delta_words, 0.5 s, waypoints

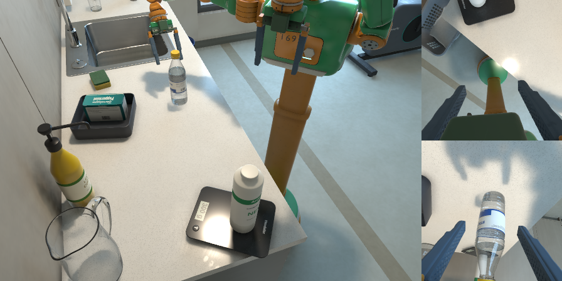R -157 620 1024, 23 79 -57, 92 2 40, 80. L 156 397 633, 0 100 0, -90 0 44, 80. Camera 762, 0 72 69, 100 0 0

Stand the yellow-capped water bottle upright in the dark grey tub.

R right 32 down 32 near 58 tipnear 7 cw 8 tipright 4 L right 0 tipaway 0
